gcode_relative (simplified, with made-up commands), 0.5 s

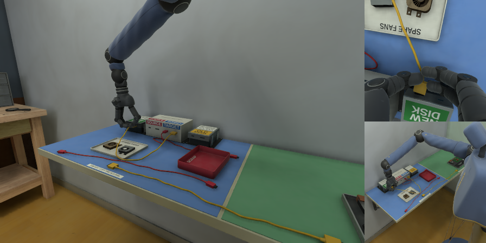R 837 -214 48, -4 -14 -99, 38 91 -14, 0, tips 0 -15 160, 15 1 160, -15 13 161. Base. Camera -88 -477 332, 97 -2 -26, -1 -100 2

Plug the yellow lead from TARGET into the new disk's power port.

G91 G1 X-3.8 Y2.6 Z2.3
M100 (thumb) 0.0 -5.6 4.2
M100 (index) 0.0 5.1 3.2
M100 (middle) 0.0 5.0 2.7
